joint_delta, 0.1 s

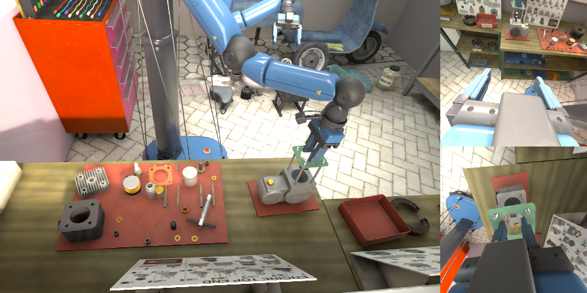R joints 11 44 55 -4 -103 -49, 653 -339 229, -7 -5 -100, 61 -79 0, 33. L joints 30 -6 126 63 -111 -68, 408 190 307, 33 -77 -54, -92 -39 0, 94. Torso joints 804. Base. Camera 587 -961 803, -24 65 -72, 90 43 8

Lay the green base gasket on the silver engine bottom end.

R504492485510532505502 L499501499500500500500 B500500500
